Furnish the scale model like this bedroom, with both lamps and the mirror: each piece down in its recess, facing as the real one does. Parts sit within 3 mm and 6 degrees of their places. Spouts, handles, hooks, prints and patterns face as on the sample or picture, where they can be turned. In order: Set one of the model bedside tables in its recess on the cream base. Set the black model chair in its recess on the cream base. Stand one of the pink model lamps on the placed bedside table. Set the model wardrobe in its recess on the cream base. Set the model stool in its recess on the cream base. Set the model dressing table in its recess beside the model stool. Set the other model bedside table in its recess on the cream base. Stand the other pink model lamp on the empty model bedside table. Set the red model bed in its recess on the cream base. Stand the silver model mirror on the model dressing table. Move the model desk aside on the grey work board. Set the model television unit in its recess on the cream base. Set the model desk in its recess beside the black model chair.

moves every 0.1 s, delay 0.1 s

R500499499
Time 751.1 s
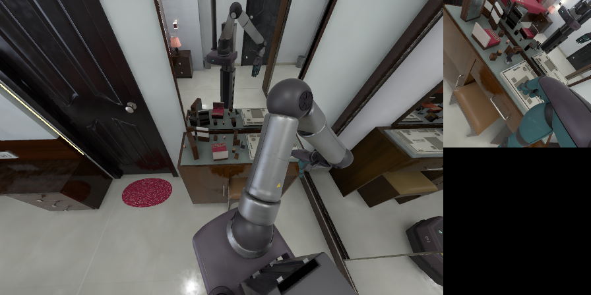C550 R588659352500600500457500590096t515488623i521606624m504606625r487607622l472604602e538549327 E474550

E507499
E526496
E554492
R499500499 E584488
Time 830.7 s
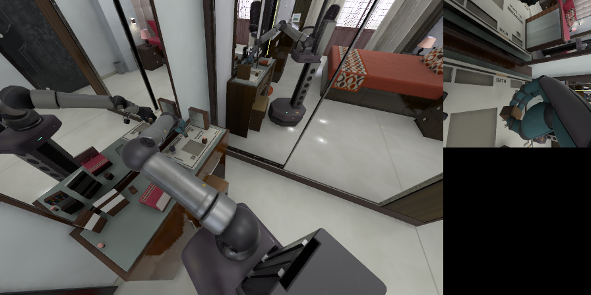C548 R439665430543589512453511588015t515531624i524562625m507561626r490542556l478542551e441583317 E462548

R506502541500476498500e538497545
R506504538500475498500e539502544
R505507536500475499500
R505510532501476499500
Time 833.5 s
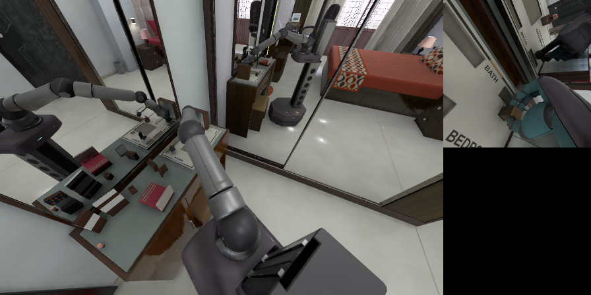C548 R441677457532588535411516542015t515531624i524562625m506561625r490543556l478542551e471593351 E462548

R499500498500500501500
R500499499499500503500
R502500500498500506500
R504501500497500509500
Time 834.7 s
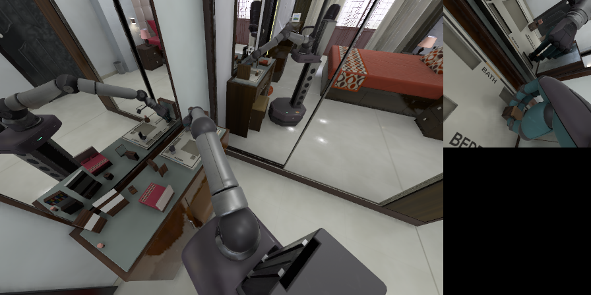C548 R442679458513595529409499542015t514531624i524561625m506561625r490543556l478542551e482594356 E462548

R501499499t501510497i499496498m500494497
Rt500504499i500499499m500498499
R500498499t500499500i500501500m500501500
Rt500497500i500503500m500503500
R500498499t500495500i500505500m500505500
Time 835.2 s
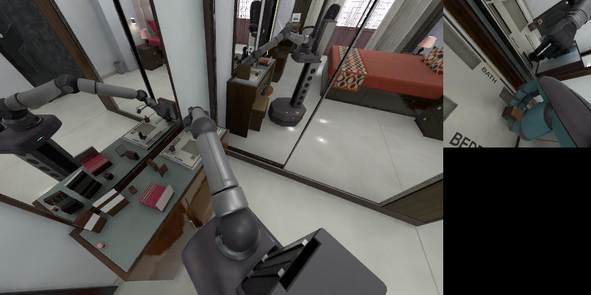C548 R443679457512595529409499542018t514529624i524562625m506562625r490543556l478542551e482594356 E462548

R500497499t500492500i500508500m500509500r500499502l500498504
R500493497500499500500t501495500m500507500r500498506l500499503
R498489493500497500500t501498500r500499504l501498506
R495483486500493500500i500501500r500499503
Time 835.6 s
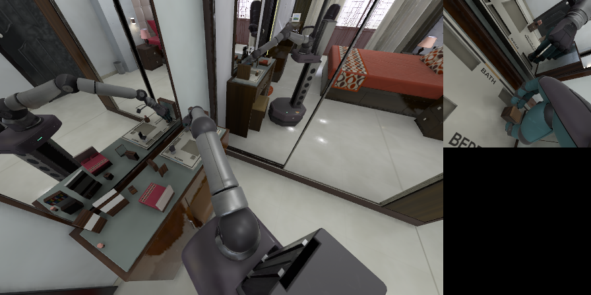C548 R442678457512595529409499541033t515522624i524570625m506570625r490541560l478541554e482593355 E462548

R491479479500490500500t500495500i500505500m500505500r500500502l500500503
R485478471501486500500t500495500m500505500l500500502e502471490
R481479464501483500500r500500502l500500502e502469488
R477481457500480500500r500500502e502470487
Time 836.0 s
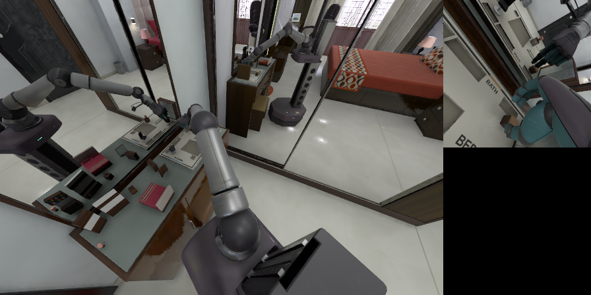C548 R439672450509595531404499530041t515519624i524575625m507575625r490541562l478540558e483585353 E462548

R475482452500478500500r500500502e504471487
R472485448500476500500r500500502l501500501e503474487
R470487446500476500500e502476487
R468489443500476500500r500499501e500479487
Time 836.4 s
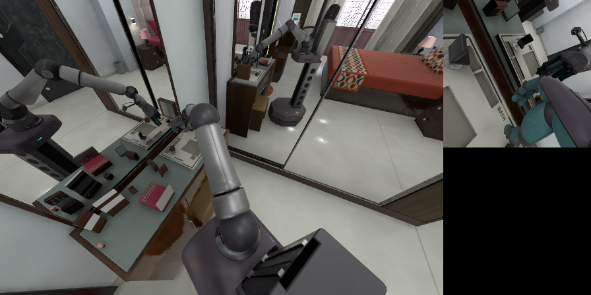C548 R429667434501595532400499504042t515518624i524575625m507576625r490541565l479540559e485575349 E462548

R467490442500476501500e498481487
R467492441500475501500
R468494441500475500500
R469496442500475500500
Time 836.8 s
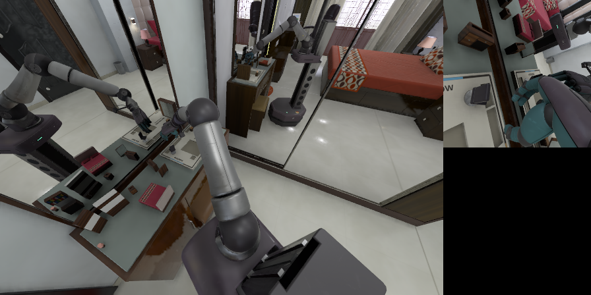C548 R418664415491594532403499475042t515518624i524575625m507576625r490540566l479540560e485567344 E462548

R469498443500476500500
R471500446500476500500
R473502448500476500500
R476504453501476501500
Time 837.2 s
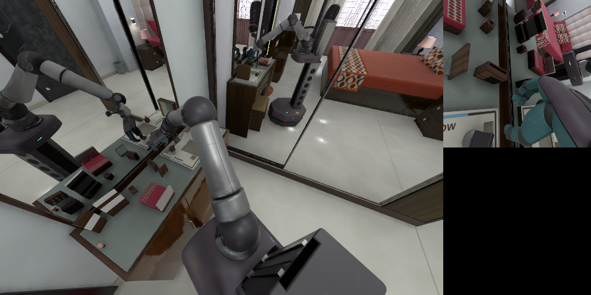C548 R407663396483594528414500449042t515518624i524575625m507576625r490540566l479540560e483564341 E462548

R479506457500478501500
R482509463500480500500e487507498
R486510469500483500500e486509499
R490512477500487500500
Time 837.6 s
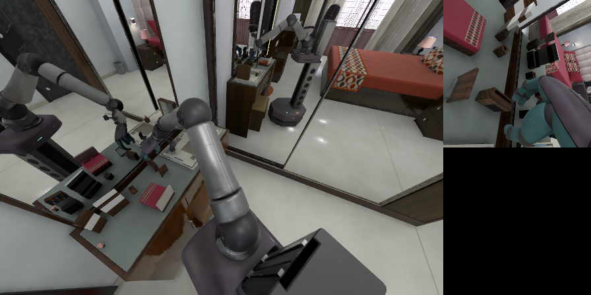C548 R399666381475594524430500429042t515518624i524575625m507576625r490540566l479540560e479565340 E462548

R494512485500491500500
R497508492500494500500
R499504496
hold
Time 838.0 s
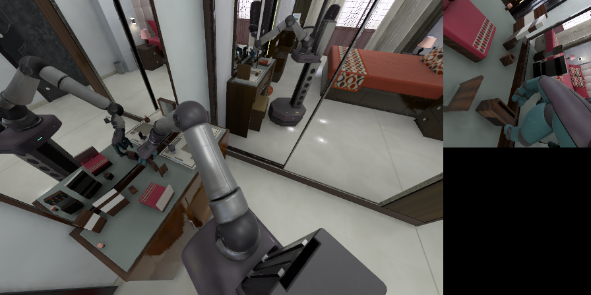C548 R397669376473594521438500421042t515518624i524575625m507576625r490540566l479540560e476567340 E462548

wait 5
R502499501
hold
hold
hold
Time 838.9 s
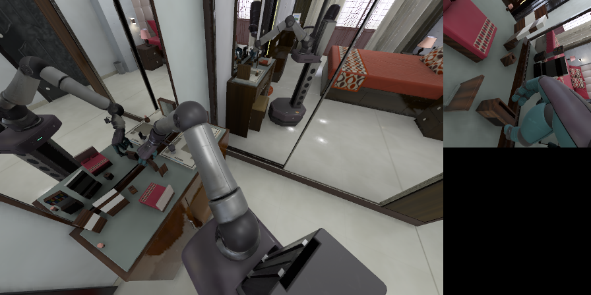C548 R397669376473594521439500421042t515518624i524575625m507576625r490540566l479540560e476568340 E462548

hold
R500504499
R500509499
R500513498
R500514499t500505500i500496500m500495500
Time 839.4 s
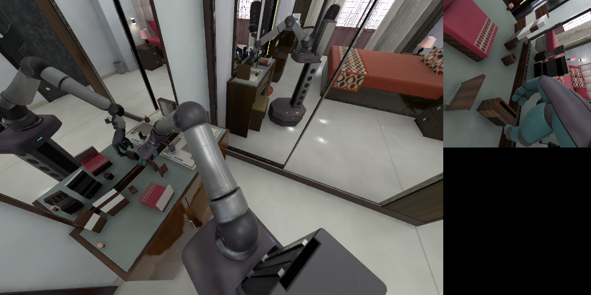C548 R396671376473594521439500421042t515518624i524575625m507576625r490540566l479540560e476569341 E462548

R501511499
R501508500t500505500i500496500m500495500
R501505499500501501500t500504500i500496500m500495500
R501503499t500504500i500496500m500495500
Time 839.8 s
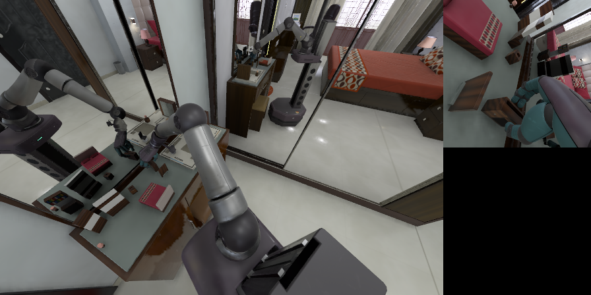C548 R396675376473594521439500421034t515522624i524572625m506571625r490540566l479540560e475571342 E462548

R501502499t500504500i500496500m500495500
Rt500504500i500496500m500495500
Rt500504500i500496500m500495500
R501500500t500499500i500496500m499500500
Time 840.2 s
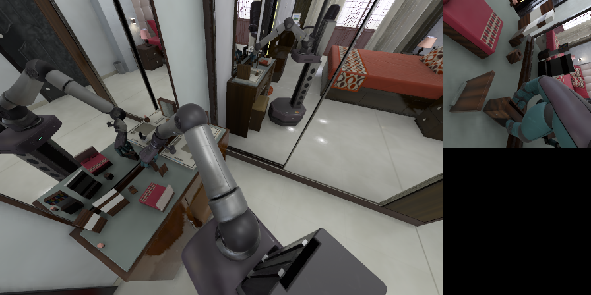C548 R396676376473594521438499422025t515526624i524567625m506565625r490540566l479540560e476571343 E462548

Ri500496500m500501499
R501499500t500507498i500499499m500496498
R501496500t501515497i499497499m500492498r500500498l500500497
R501491500t502520495i499494498m500490497r500500497
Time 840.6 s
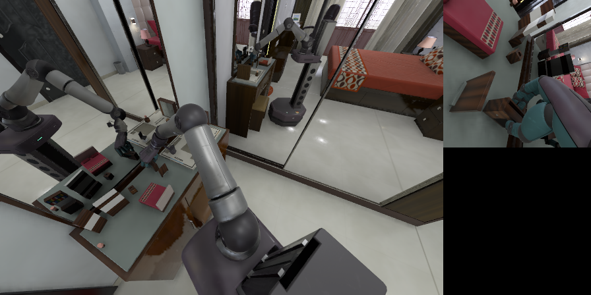C548 R396676376473594521438499422024t515526624i524564625m506565625r490540566l479540560e476572343 E462548

R501484499i499493498r500500497
R501479499t501517495i499491498m499490496r500500497l501500498
R501483499r500500497l501501498
Ri499492498l501501498
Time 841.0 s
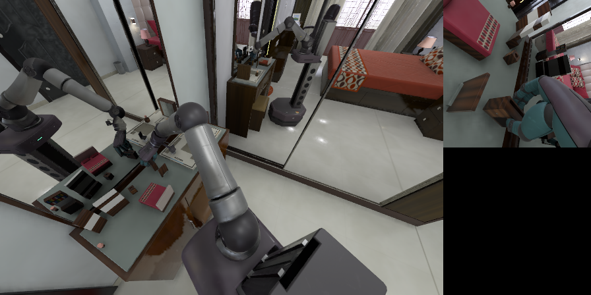C548 R396672376473594521438499421021t516528624i524565625m507564626r490540562l479540556e476569341 E462548

Rr500500497l500500498
hold
Rr500501497l500500498
hold
R502497502500501500500
R504494507500503500500r499501499l500501499
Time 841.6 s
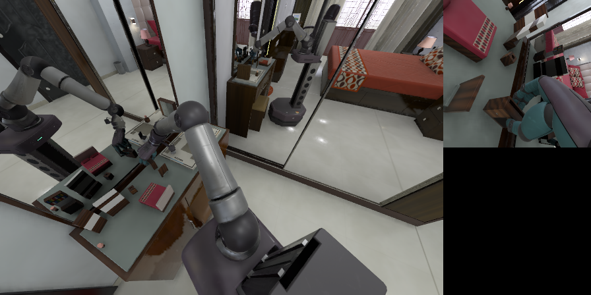C548 R396670376473594521438499422021t516528624i524565625m506564625r491540558l479540553e477568341 E462548

R507490515500507501500
R510487523500511501500
R513485531500515502500t500517495r500501499l500501499
R516484538499518502500
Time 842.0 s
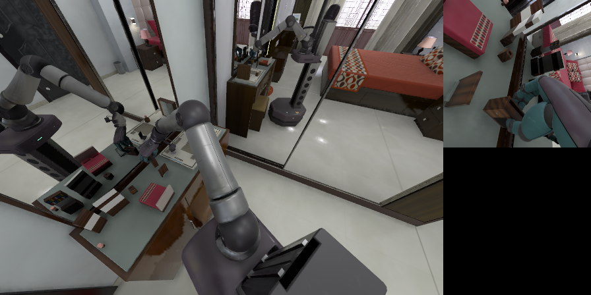C548 R398668380474594523433499426021t516528624i524565625m506564625r490541557l478541552e479567341 E462548

R518484543499520502500e510497503
R521484548499522503500e510497503
R523484551500523503500
R525485554500524503500
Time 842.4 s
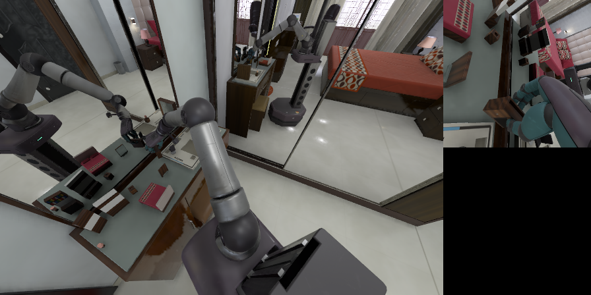C548 R404663395477593527418497443021t515528624i524565625m506564626r490542556l478542551e482566342 E462548

R526486556501524503500
R527489557501524503500
R529491557501524503500
R530494557501525503500
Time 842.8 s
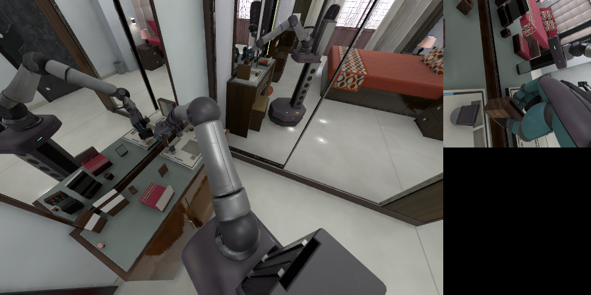C548 R412658414482593533406494468021t515528624i524565625m506564626r490542556l478542551e486566344 E462548

R530496556501525503500
R529499554502524503500
R528503552502524503500
R527506549502523503500e496519510
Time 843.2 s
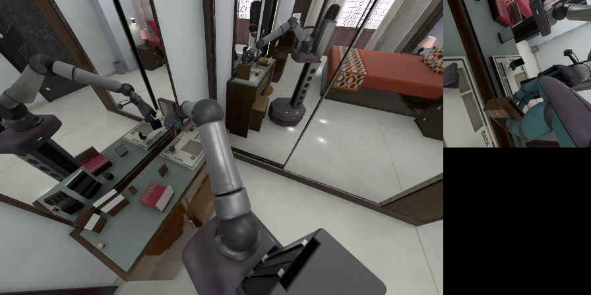C548 R422657433490592538401490496021t515528624i524565625m506564626r490542556l478542551e488570347 E462548

R525510545502522502500
R522514540502521502500
R519518534502518501500
R517522529502516501500
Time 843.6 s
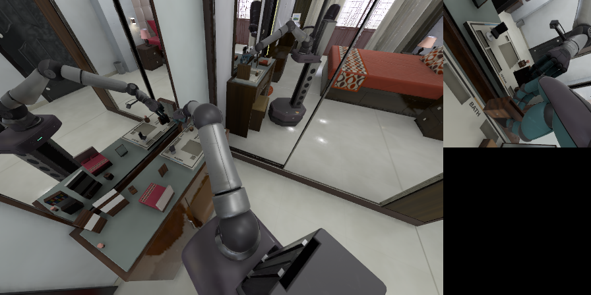C548 R431660450498591541403487522021t515528624i524565625m506564626r490542556l478542551e487577351 E462548

R513522521502512501500
R509519513502508501500
R505512506
R502506502501502500500
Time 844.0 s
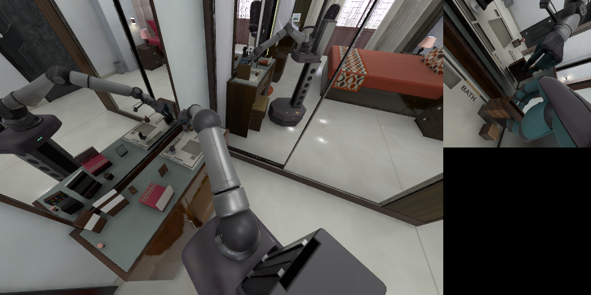C548 R436668458503591542408486537021t515528624i524565625m506564626r490542556l478542551e486584354 E462548

hold
R500500499
Rt501516495m500489495r500501500
hold
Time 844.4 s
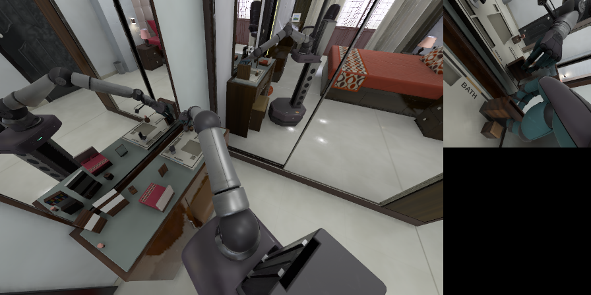C548 R437670459504590543409485538021t515528624i524565625m506564626r490542556l478542551e486586354 E462548

hold
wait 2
R500499498
hold
hold
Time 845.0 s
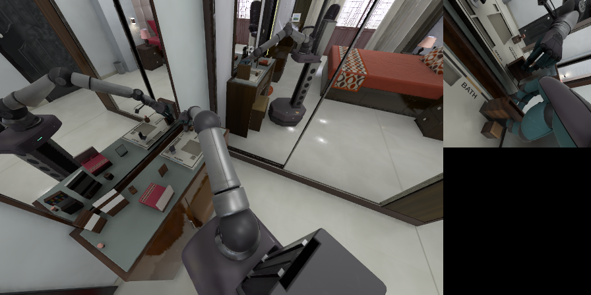C548 R437670459504590543409486538021t515528624i524564625m507563625r490543556l478542551e486585354 E462548

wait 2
R501501499499501501500
R502503499498502501500
R502504499498502501500
R501503499
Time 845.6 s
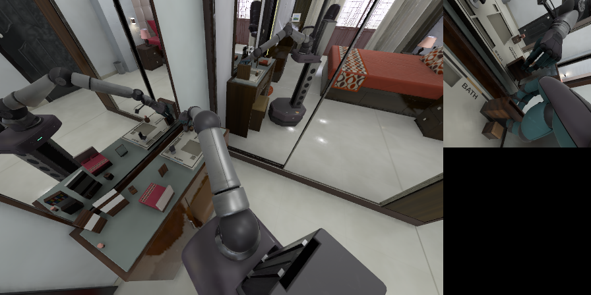C548 R437670459504591542409485540021t515528624i524564625m507563625r490543556l478542551e486586354 E462548

R501502498
R501500497
R501500497499500499500
R500499499498500498500
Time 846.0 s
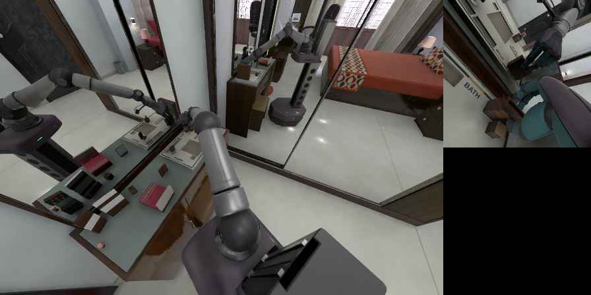C548 R437671458504591541410485541021t515528624i524564625m507563625r490543556l478542551e486586354 E462548

R499500501497500497500
R498502502495500496500
R497502503494500495500
R497503503494500495500
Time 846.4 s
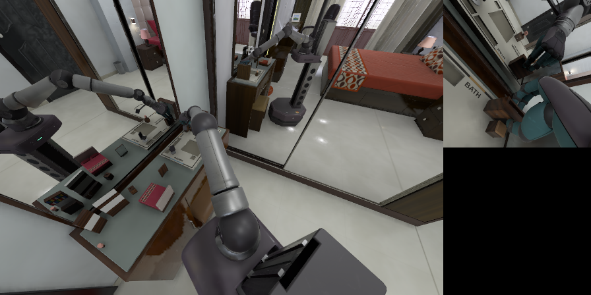C548 R437672459506592538409489541021t515528624i524564625m507563625r490543556l478542551e482588354 E462548

R497502503495500495500
R498502502496500496500
R499501501497500497500
hold
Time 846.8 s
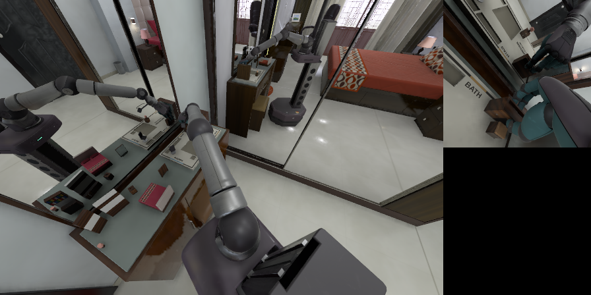C548 R436673460512594532409497541021t515528624i524564625m507563625r490543556l478542551e478595354 E462548

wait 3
Rt501510498i499496499m500494498
R500498499t500502500i500499500m500499500
Rt500498500i500502500m500502500
Rt500497500i500504500m500504500
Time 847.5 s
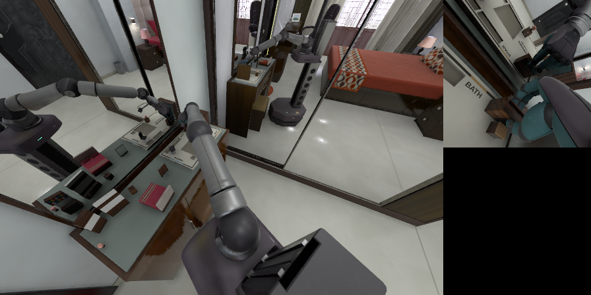C548 R436673460513594530409499541022t515527625i524564625m507564625r490543556l478542551e478597355 E462548

R501498499t500493500i500508500m500509500r500499501l500499501
R501497498i500507500m500508500r500497503l500500503
R499495495t500496500r500498506l500499504
R497492491500499500500t500499500r500499504l501498506
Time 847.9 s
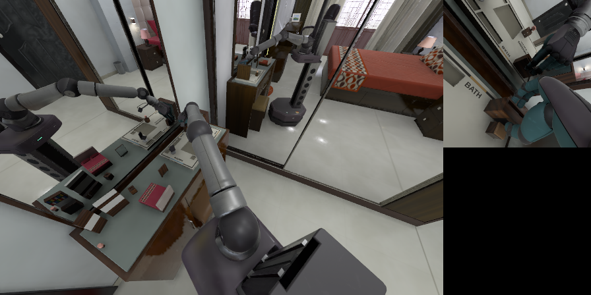C548 R436673460513594530409499541036t515521625i524571625m507572625r490541557l478541552e478597355 E462548

R492489482499496501500r500500503
R488486472498493501500t500497500i500504500m500503500r500500502l500499502
R483486461498491501500r500500502l500500502
R479486453497489501500r500500502
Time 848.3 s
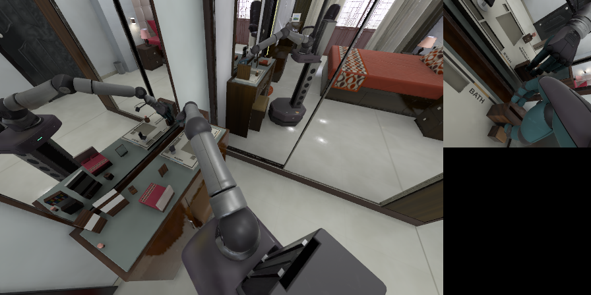C548 R433670455511595530408499538039t515519625i524574625m507574625r490540562l479540558e477590352 E462548

R475488446497486501500r500500502e496464481
R473490442496484501500r500500502
R471492439495483501500r500500502l501499501
R471493437494482500500
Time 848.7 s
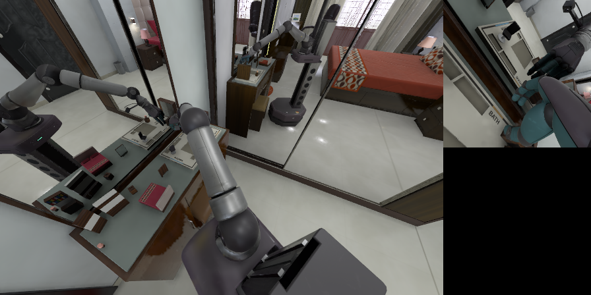C548 R425666438506596528403499524044t515517625i524577625m507576625r490540565l478540559e477576346 E462548

R470494436494480500500
R470496436494479500500
R471497436494479500500
R471499436494479500500
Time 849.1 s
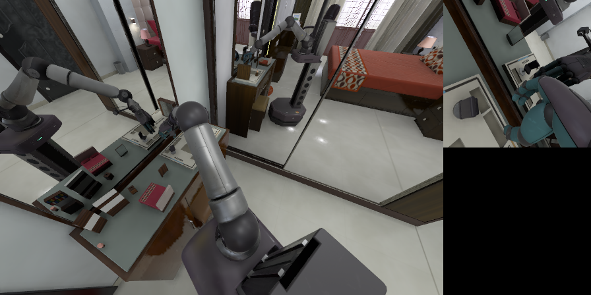C548 R414664417500597523400500501044t515517625i524577625m507576625r490540566l479539560e477568341 E462548

R471499436494479499500e489492487
R471501436494478499500e486495488
R471502436494478498500
R471503436494478498500
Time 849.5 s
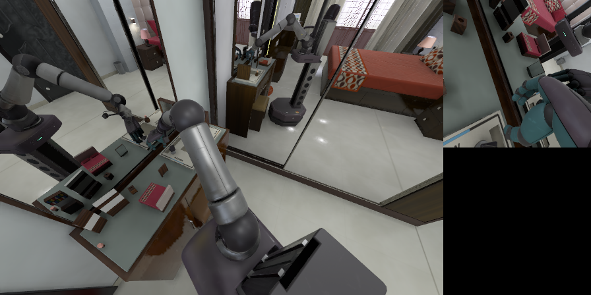C548 R404664395496599516403500476044t515517625i524577625m507576625r490540566l479539560e474564336 E462548

R472505435494479498500
R472506435495480498500
R473507436495481498500
R474509437496482497500
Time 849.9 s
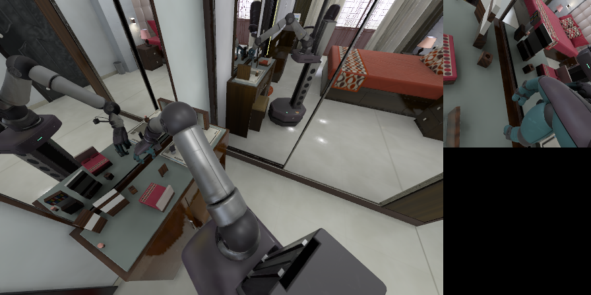C548 R394666373495600508412500453044t515517625i524577625m507576625r490540566l479539560e469564332 E462548

R475510439496484497500e476507486
R477511443497485497500e476508485
R480512450497487498500e478510488
R484513458498489498500
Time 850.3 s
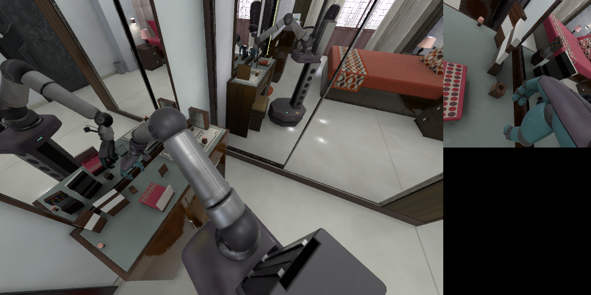C548 R385669352498600503423500436044t515517625i524577625m507576625r490540566l479539560e462566328 E462548

R489514469498492499500
R493513478499494499500
R498509488
hold
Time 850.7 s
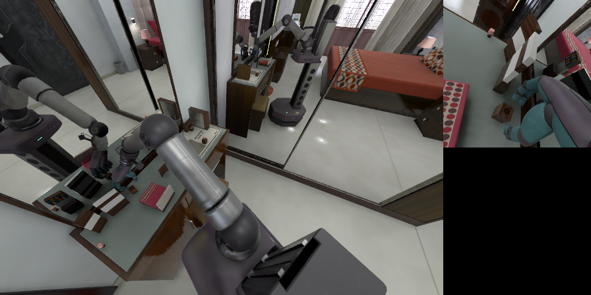C548 R380674340500600501431500428044t515517625i524577625m507576625r490540566l479539560e457569325 E462548

R501500499
hold
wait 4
R502499501
hold
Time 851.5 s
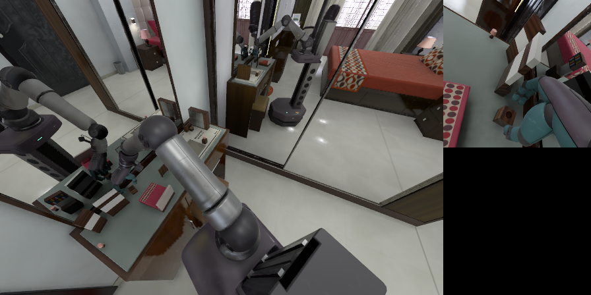C548 R380676339500600501432501427044t515517625i524577625m507576625r490540566l479539560e456569325 E462548

hold
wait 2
R502503499
R502508499499499500500
R502511499
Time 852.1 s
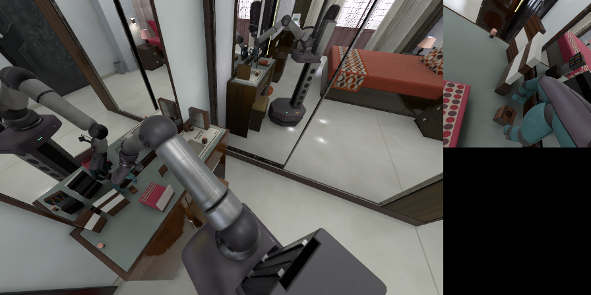C548 R380676339500600501431501427044t515517625i524577625m507576625r490540566l479539560e456570325 E462548

R502512500t500506500i500495500m500495500
R502509500
R502506500i500495500m500495500
R501503500t500505500i500495500m500495500
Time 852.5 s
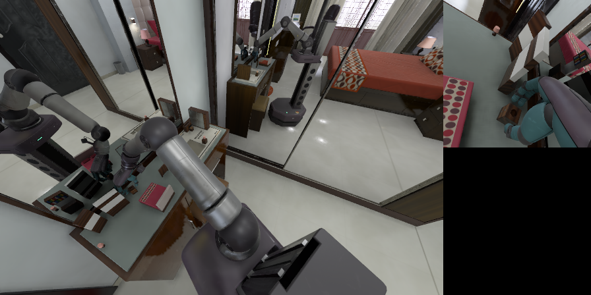C548 R380680339500600500432500427037t515521625i524573625m507573625r490540566l479539560e455572327 E462548

R501503500t500505500i500495500m500495500
Rt500505500i500495500m500495500
Rt500505500i500495500m500495500
R501500499t500501500i500495500m499500500
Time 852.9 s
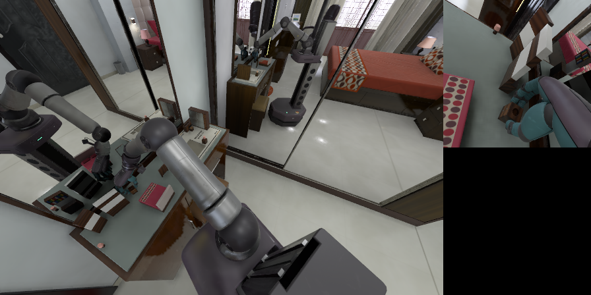C548 R380681339500600500432500427026t515526625i524568625m507567625r490540566l479539560e455573327 E462548

Rt500506498i500498499m499498499l500500499
Rt501512497i499496499m499496498r500500497l500500498
R502499500t501516495i499495498m500493497l501500497
R502496500i499494498r500500497
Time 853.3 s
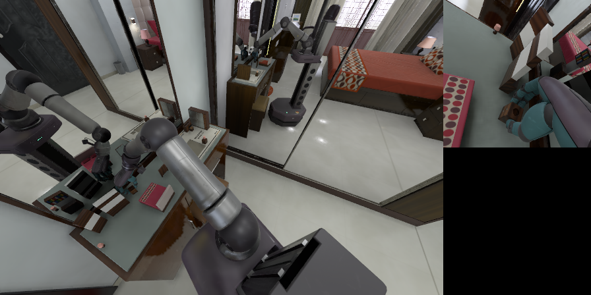C548 R380681339500600500432500427024t515527624i524566625m506566625r490540565l479539559e455573327 E462548

R501491500i499493498m500493498r500500497l501500497
R501484500r500500497
R501479500t501514497r500500497l500500497
R501483500
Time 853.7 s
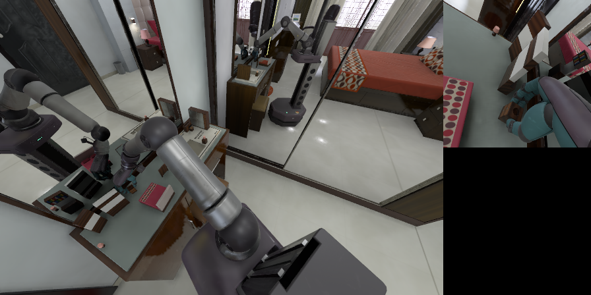C548 R380678339500600500432500427023t515528624i524566625m506566625r491540561l480539555e455572327 E462548

R502490500m500492497r500500497l500500498
hold
hold
Rt501514496r499501499l500501499
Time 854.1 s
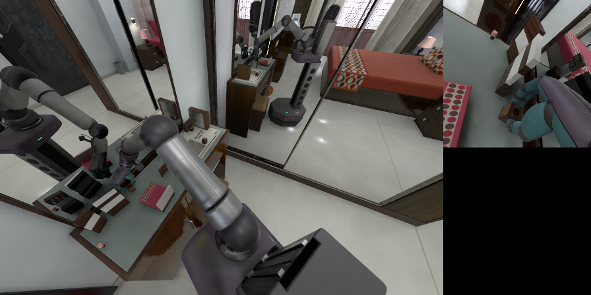C548 R380675339500600500432500427023t515528624i524566625m507566625r491540558l479539553e456570326 E462548

hold
R502498500500502500500
R503496501500505500500r500501499l500501499
R506493503500509500500
R508491505500513500500
R511490507500517500500r500502499l500501499
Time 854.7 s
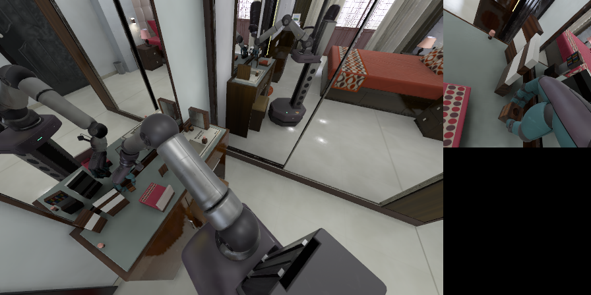C548 R381674339500600500429500430023t515528624i524566625m507566625r490541557l478541552e458568326 E462548

R513489509500520499500
R515488510500522499500e512480490
R517487511500523499500e513479488
R518486512500524499500
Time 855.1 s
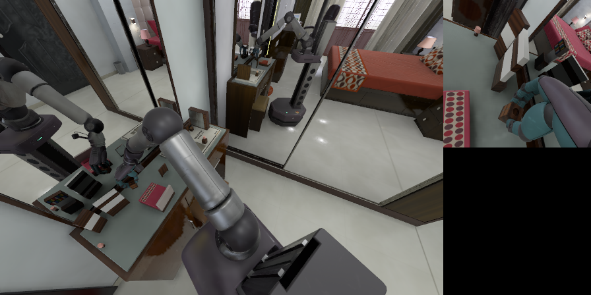C548 R385671342501600500415501447023t515528624i524566625m507566625r490543556l478542551e462562324 E462548

R520486514499524499500
R521485515499524499500
R522486515499524499500
R523486516500524499500
